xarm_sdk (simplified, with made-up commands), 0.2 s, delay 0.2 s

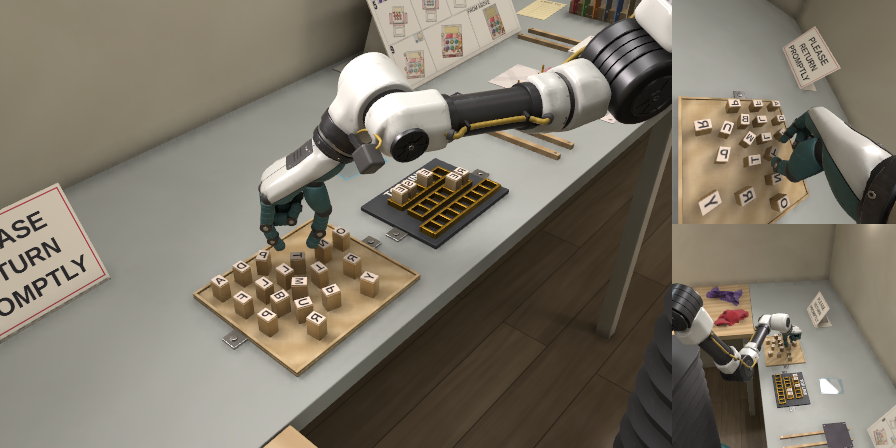R 521 -382 57, 0 0 -100, 94 -34 0, 14, tips 15 27 124, 15 68 126, 6 43 74, -10 41 66, -21 39 60. Base. Camera 737 274 604, -31 -74 -60, -91 41 -3
arm.set_servo_cartesian([520.5, -382.4, 57.3, 179.9, -0.2, 70.0])
arm.set_gripper_position(126)
arm.move_thumb(15.4, 26.5, 124.1)
arm.move_index(14.9, 68.0, 125.6)
arm.move_middle(6.2, 43.5, 74.2)
arm.move_ring(-9.6, 40.5, 66.0)
arm.move_little(-21.4, 38.7, 59.6)
base.move(0.0, 0.0, 0.0)

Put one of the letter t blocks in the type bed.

arm.set_servo_cartesian([520.8, -382.1, 51.8, 180.0, 0.0, 70.0])
arm.move_thumb(15.5, 26.3, 124.2)
arm.move_index(14.7, 67.5, 125.6)
arm.move_middle(6.1, 43.6, 74.4)
arm.move_ring(-9.6, 40.8, 65.9)
arm.move_little(-21.2, 38.7, 59.7)
base.move(0.0, -0.2, 0.0)
